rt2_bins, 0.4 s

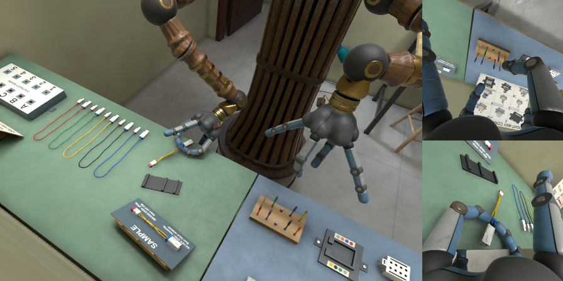R 680 -165 809, 86 -35 -37, -37 -93 1, 14, tips 0 -17 162, 124 0 174, 0 17 163, -122 0 175. L 671 252 1014, 34 0 -94, -87 37 -32, 65, tips 0 42 179, 146 0 157, 0 -42 179, -146 0 157. Base. Camera 1151 198 1577, -57 -29 -77, -51 86 6

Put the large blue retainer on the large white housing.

0 128 128 128 128 128 128 235 128 125 130 124 128 131 128 133 130 128 128 128 128 128 128 128 128 128 170 128 128 128 128 128 128 128 128 128 128 128 128 128 128 128
